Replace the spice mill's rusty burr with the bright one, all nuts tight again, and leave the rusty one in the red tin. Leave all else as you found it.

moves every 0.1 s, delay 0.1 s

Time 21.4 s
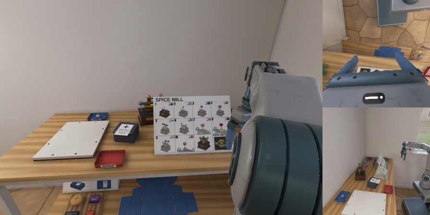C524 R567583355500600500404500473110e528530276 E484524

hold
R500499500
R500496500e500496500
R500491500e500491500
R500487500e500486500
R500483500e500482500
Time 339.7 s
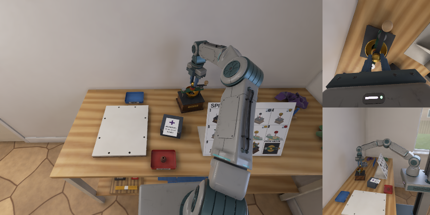C549 R546657432500600500548500412023e560576347 E497549

R499500500500563500500e491495500
R499500501500564500500
R500500501500564501500
R500500501500563501500
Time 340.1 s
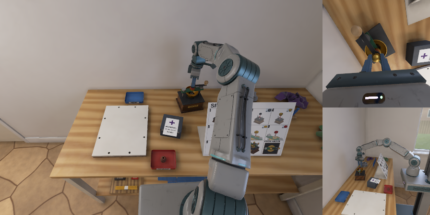C549 R546657432500600500463500407023e556573347 E497549

R500500501500563500500
R500500501500563500500
R500500501500563500500
R500500501500564501500
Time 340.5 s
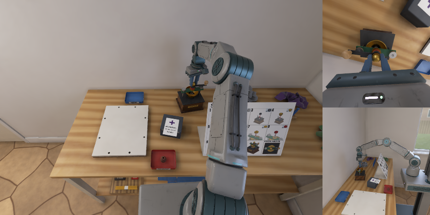C549 R546657432500600500405500470023e550571348 E497549

R500500501500564501500
R500500501500563501500
R500500501500563501500e490499501
R500500501500563501500
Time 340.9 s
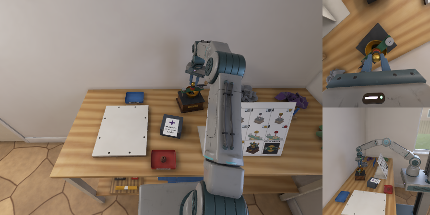C549 R546657432500600500416500555023e545570348 E497549

R500500501500564500500
R500500501500564500500
R500500501500563500500
R500500501500563501500
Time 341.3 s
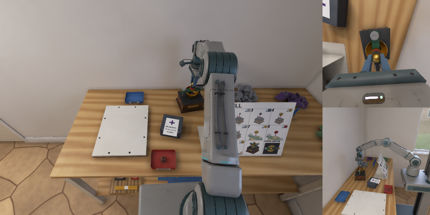C549 R546657432500600500490500600023e540570348 E497549

R501500500500559501500
R501500500500539500500
R500500500500516500514
hold
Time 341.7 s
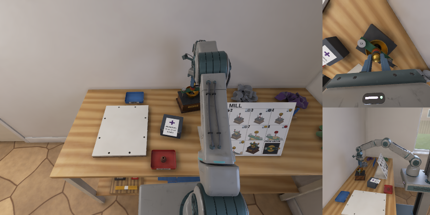C549 R546657432500600500561500579023e535570349 E497549

hold
hold
R500500500500496500500
R501500500500476500500
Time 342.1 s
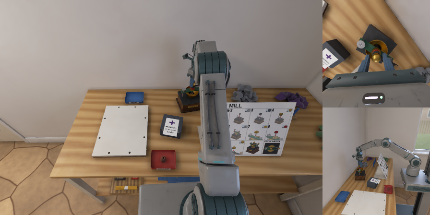C549 R546657432500600501563500577037e535570349 E497549

R501500500500454500500
R501500500500442500500e516500499
R500500500500439499500
R500499500500439499500
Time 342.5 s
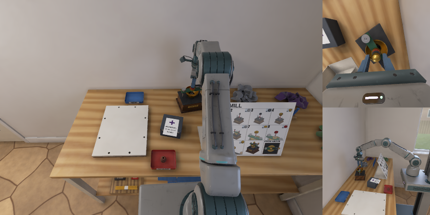C549 R546657432500600500516500599037e538570349 E497549

R499499500500439500500
R500500500500439500500
R500501500500439500500
R500500500500439500500
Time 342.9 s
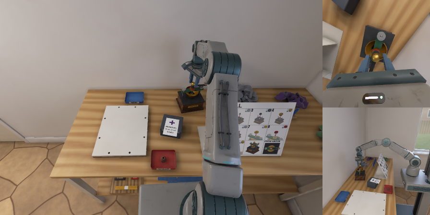C549 R546657432500600500436500577037e544570348 E497549

R500500500500439500500
R500500499500438500500
R500500499500438500500
R500500500500439500500e516505499
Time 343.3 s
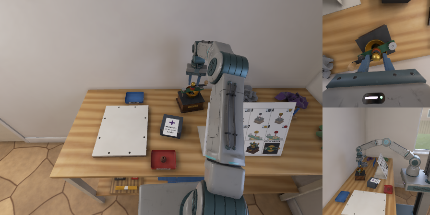C549 R546657432500600500400500502037e548571348 E497549

R500500500500439500500
R500500500500439500500
R499500500501439500500
R500500500501439500500
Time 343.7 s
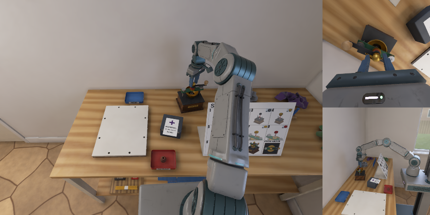C549 R546657432500600500433500426037e554573348 E497549

R501500500500439500500
R501500500500439499500
R500500500500443499500
R499500499500462500500
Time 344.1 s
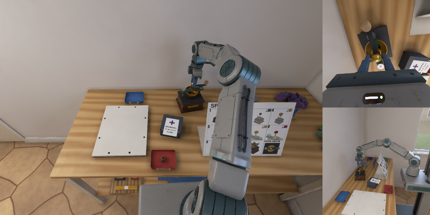C549 R546657432500600500512500401037e558575347 E497549

R500500500
hold
hold
hold
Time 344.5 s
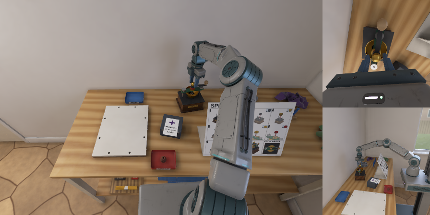C549 R546657432500600500544500410037e560576347 E497549

R500500500500476500500
R500500500500456500500
R500500500500463500500
hold
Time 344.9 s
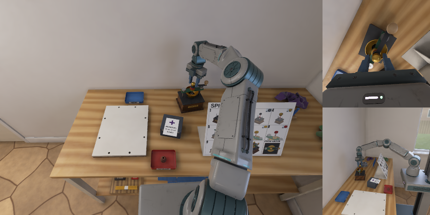C549 R546657432500600500574500432037e561577347 E497549

hold
hold
hold
R500500500500500500463
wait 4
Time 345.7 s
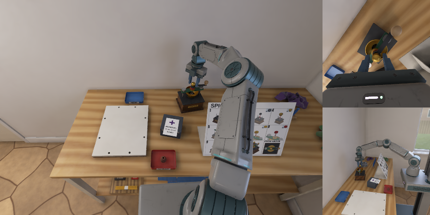C549 R546657432500600500577500437037e561577348 E497549

hold
hold
hold
R500500500501513500500e502499499
R500500500500537500500
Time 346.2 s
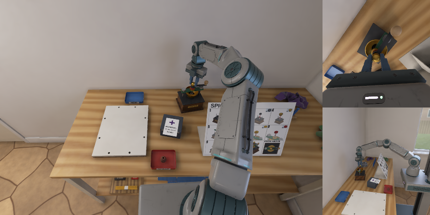C549 R546657432500600500577500437023e561577348 E497549

R500500500500555500500
R499500500500562500500
R499500500500563500500
R499500500500564500500
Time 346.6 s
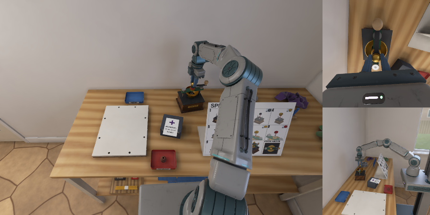C549 R546657432500600500524500403023e559575347 E497549

R499500501500564500500
R499500501500563500500
R500500501500563500500e491496500
R500500501500563500500
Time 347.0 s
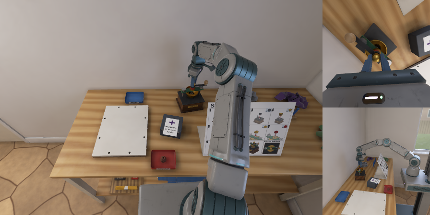C549 R546657432500600500439500420023e554573348 E497549

R500500501500564501500
R500500501500564501500
R500500501500563500500
R500500501500563500500
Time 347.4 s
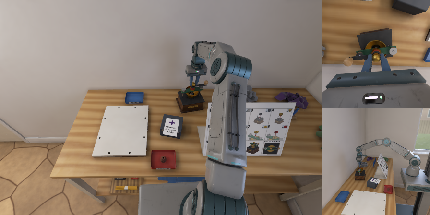C549 R546658432500600500400500497023e549571348 E497549

R500500501500563500500
R500500501500564500500
R500500501500564501500
R500500501500563500500
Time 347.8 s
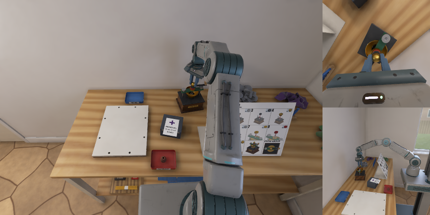C549 R546658432500600500434500575023e544570348 E497549

R500500501500563500500
R501500501500563500500
R501500501500563500500e490502501
R501500500500563500500
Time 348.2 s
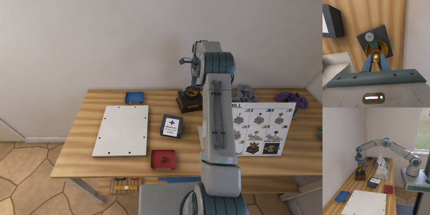C549 R546658432500600500516500599023e538570349 E497549

R501500500500551500500
R501500500500527500500
R500500500500508500514
hold
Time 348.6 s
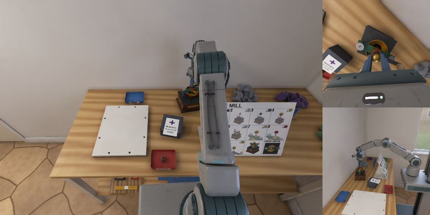C549 R546657432500600500574500567023e535570349 E497549

R500500500
hold
R500500500500487500500
R500500500500464500500
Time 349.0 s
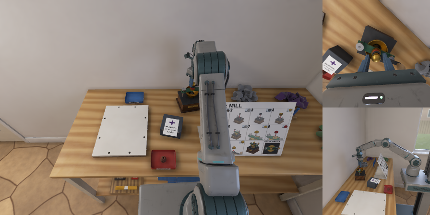C549 R546657432500600500574499567037e534570349 E497549

R500500500500446500500
R501500500500440500500
R500500500500439500500
R500499500500439500500
